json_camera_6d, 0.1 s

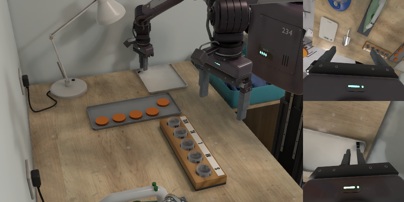R -38 -168 2016, 1 84 54, -58 -43 69, 19. L 161 3 935, 1 85 53, -59 -42 69, 110. Base. Camera 1774, -1 -84 -53
{"right": {"position": [-0.038, -0.168, 2.016], "rotation": [-0.815, 0.320, -0.484, -0.580, -0.432, 0.691], "gripper": 0.019}, "left": {"position": [0.161, 0.003, 0.935], "rotation": [-0.806, 0.323, -0.496, -0.592, -0.425, 0.685], "gripper": 0.110}, "base": [0.000, 0.000, 0.000]}

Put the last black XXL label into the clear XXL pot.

{"right": {"position": [-0.048, -0.168, 2.021], "rotation": [-0.853, 0.290, -0.434, -0.522, -0.452, 0.724], "gripper": 0.019}, "left": {"position": [0.160, 0.003, 0.935], "rotation": [-0.806, 0.324, -0.496, -0.592, -0.425, 0.685], "gripper": 0.110}, "base": [0.000, 0.000, 0.000]}
